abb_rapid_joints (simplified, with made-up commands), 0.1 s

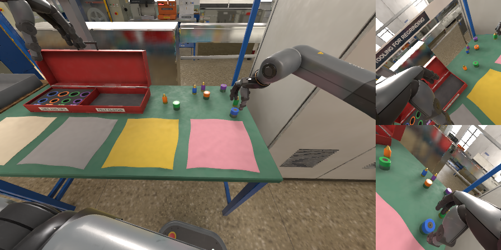R joints 81 60 -65 85 -99 62 -158, 638 -82 85, 0 0 -100, 92 39 0, 58, tips 17 9 124, 27 84 125, 6 84 125, -13 40 67. L joints -23 97 71 109 102 -98 22, 412 445 322, 0 0 -100, -100 0 0, 96, tips 17 13 122, 29 -106 123, 6 -107 125, -18 -107 121. Torso joints 461. Base. Head 14 46. Camera 128 20 417, 68 17 -72, 25 -97 0
T_ROB_R: MoveAbsJ [80.9,59.5,-64.6,85.3,-98.7,62.4,-157.7], v10, fine, tool0;
T_ROB_R: g_MoveTo 58.0;
T_ROB_R: Set_thumb [17.0,9.5,123.6];
T_ROB_R: Set_index [26.9,83.9,124.8];
T_ROB_R: Set_middle [5.6,84.1,124.6];
T_ROB_R: Set_ring [-13.1,40.2,66.8];
T_ROB_L: MoveAbsJ [-23.0,97.0,70.7,109.3,101.9,-97.5,22.5], v10, fine, tool0;
T_ROB_L: g_MoveTo 96.0;
T_ROB_L: Set_thumb [16.9,12.7,121.9];
T_ROB_L: Set_index [29.1,-106.0,123.5];
T_ROB_L: Set_middle [5.6,-106.9,124.6];
T_ROB_L: Set_ring [-18.0,-107.0,121.0];
Set_torso [461.0];
Set_base [0.0,0.0,0.0];
Set_head [14.3,45.7];

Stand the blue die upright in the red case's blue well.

T_ROB_R: MoveAbsJ [80.6,59.5,-64.7,85.3,-98.9,62.1,-157.6], v20, fine, tool0;
T_ROB_R: g_MoveTo 58.7;
T_ROB_R: Set_thumb [17.1,9.0,123.6];
T_ROB_R: Set_index [27.0,83.4,124.8];
T_ROB_R: Set_middle [5.6,84.3,124.7];
T_ROB_R: Set_ring [-13.1,40.2,67.6];
